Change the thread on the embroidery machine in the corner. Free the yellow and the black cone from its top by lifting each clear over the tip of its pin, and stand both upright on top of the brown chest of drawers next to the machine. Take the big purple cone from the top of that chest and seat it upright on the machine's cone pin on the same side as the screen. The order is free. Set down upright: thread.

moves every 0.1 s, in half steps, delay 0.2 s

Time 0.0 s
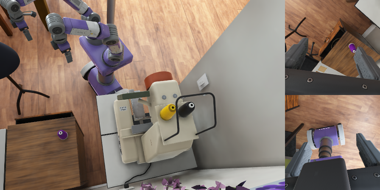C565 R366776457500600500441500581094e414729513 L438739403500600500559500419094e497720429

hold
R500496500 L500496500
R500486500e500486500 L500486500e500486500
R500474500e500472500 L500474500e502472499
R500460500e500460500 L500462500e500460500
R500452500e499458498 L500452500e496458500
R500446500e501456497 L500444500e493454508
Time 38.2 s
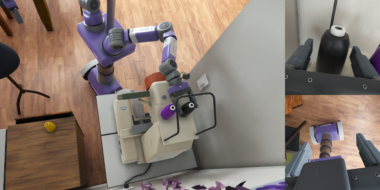C565 R366738457500600500441500581094e414691513 L595702317541509409409500459076e577717443

hold
L501498502500500500468
L500500500
hold
hold
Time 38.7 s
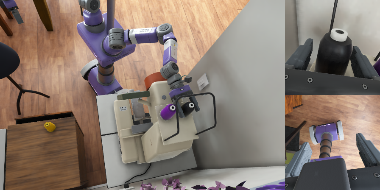C565 R366738457500600500441500581094e414691513 L597702315541509409409500459076e577717440

hold
hold
hold
hold
hold
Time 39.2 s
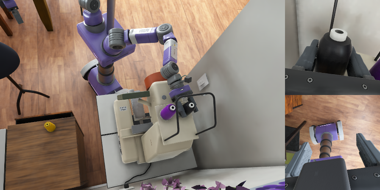C565 R366738457500600500441500581094e414691513 L597702315541509409409500459056e577717440

hold
L500480500
L500460500
L498438501
L496428502e478470489
L491442514e486478499
L485464528e493486522
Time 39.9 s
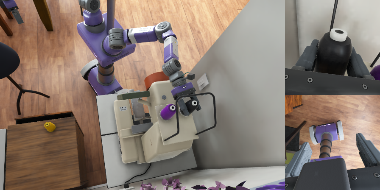C565 R366738457500600500441500581094e414691513 L597693315541509409409500459056e574713439

L473484555e502492551
L459492576e506496571
L441498581e503498575
L425500569500502500500e499496562
L409500537500504500500e492490531
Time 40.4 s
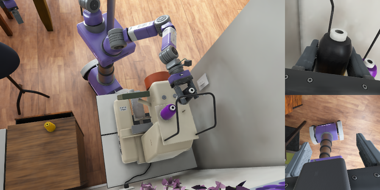C565 R366738457500600500441500581094e414691513 L589686328541508409409500459056e572709448

L397500507500506500500e487482500
L389502482500508500500e481474476
L388502468500510500500e474470464
L389500466500510500500e468468456
L390500468500510500500e464468453
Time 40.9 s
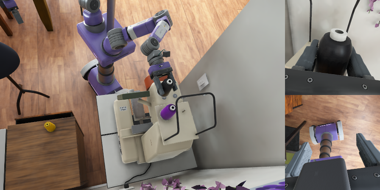C565 R366738457500600500441500581094e414691513 L563686332536508407407500463056e570706454

L389500466500510500500e460468453
L389502466500508500500e454468452
L390502468500508500500e448468453
L390502468500510500500e443466456
L391506469500510500500e438468460
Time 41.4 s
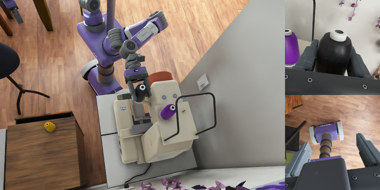C565 R366738457500600500441500581094e414691513 L534686323529508405404500471056e560697442

L391514469500510500500e435470462
L395526472500510500500e432474466
L397536475500510500500e430476471
L403552479500510500500e431480476
L411566481500512500500
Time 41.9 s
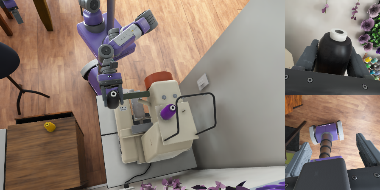C565 R366738457500600500441500581094e414691513 L505691315520508402402500480056e543689431

L421578487500512500500
L430588492500510500500
L439594496500510500500
L446598497500510500500
L452600498500510500500
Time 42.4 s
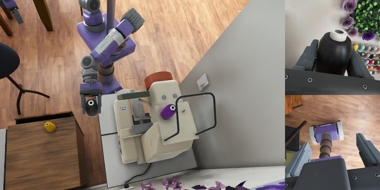C565 R366738457500600500441500581094e414691513 L483711311511508401401500489056e524684426

L453602500503508501500
L454602502503508501500
L453602500500508500500
L453604500500510500500
L453602500500510500500
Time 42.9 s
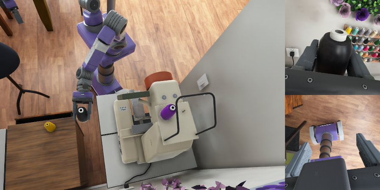C565 R366738457500600500441500581094e414691513 L470738311502508400400500498056e503685419

L454602502500510500500
L453602500500508500500
L453602500501508502500e420564465
L453602500501510502500
L454600502500510500500
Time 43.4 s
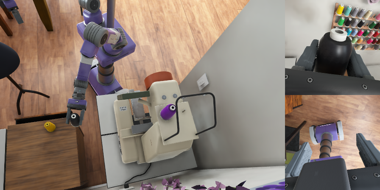C565 R366738457500600500441500581094e414691513 L457766311494508400400500506056e481697409

L454600502500508500500
L453602500500508500500
L453602500500510500500
L454602502502510499500
L454602502502510499500
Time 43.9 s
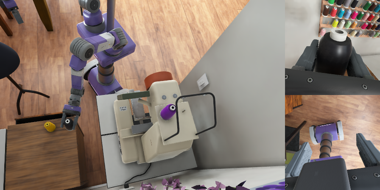C565 R366738457500600500441500581094e414691513 L444793311486508401401499514056e464718400

L454602502500510500500
L453602500500510500500
L453602500500508500500
L454602502500508500500
L459604504500508500500
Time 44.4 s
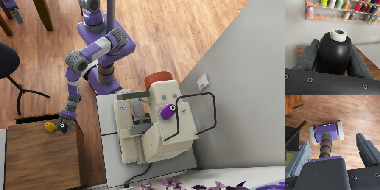C565 R366738457500600500441500581094e414691513 L431821311477508403403500523056e454744395

L467604502502508499500
L478604500
L484598499500504500500e509612522
L494578501
L496552502
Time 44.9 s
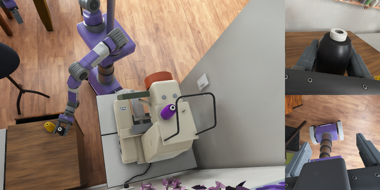C565 R366738457500600500441500581094e414691513 L423849312472509404404499528056e453773396

L499524498
hold
L500498500
hold
hold
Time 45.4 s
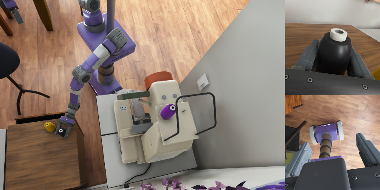C565 R366738457500600500441500581094e414691513 L422859312471508405404499529056e456789400

L500508500
L500516500
L500520500
L500518500500500500520
L500512500
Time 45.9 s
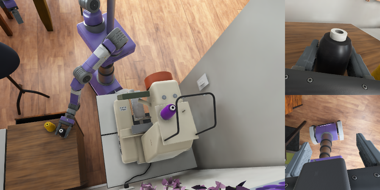C565 R366738457500600500441500581094e414691513 L422861312471508405404500529056e457791400

L500504500
hold
hold
hold
L501500502
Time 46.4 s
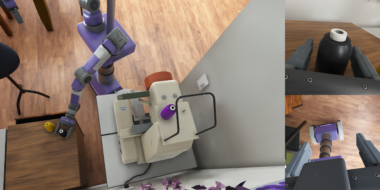C565 R366738457500600500441500581094e414691513 L422863312471508405404500529076e458794401

L505496513
L510494531
L516490555
L520484573
L522470576
L521460570
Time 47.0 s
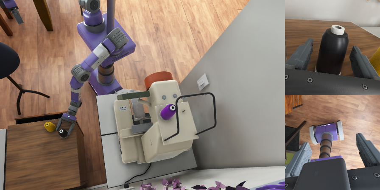C565 R366738457500600500441500581094e414691513 L425862321471508405404500529076e454789402

L515460551e480446504
L509468529e488464502
L504482512e494480501
hold
L500500500
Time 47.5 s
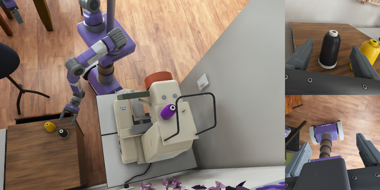C565 R366738457500600500441500581094e414691513 L429853334471508405404499529076e447775404

hold
hold
hold
hold
hold
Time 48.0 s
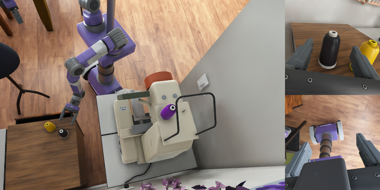C565 R366738457500600500441500581094e414691513 L429853335471508405404500529076e446774404

hold
hold
hold
hold
hold
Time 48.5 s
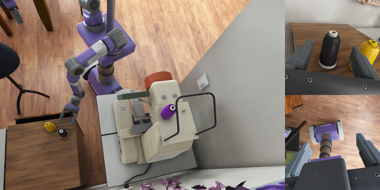C565 R366738457500600500441500581094e414691513 L429853335471508405404500529076e446774404

done
